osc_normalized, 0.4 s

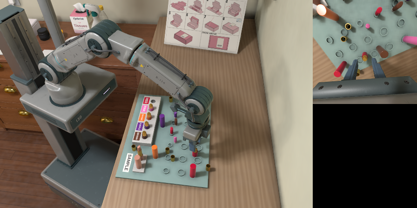R 699 0 81, -1 0 -100, 0 100 0, 36. Camera 927 -548 912, -39 57 -72, 86 51 -6

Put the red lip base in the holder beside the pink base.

[0.004, 0.001, -0.021, 0.000, 0.000, 0.000, 0.35]
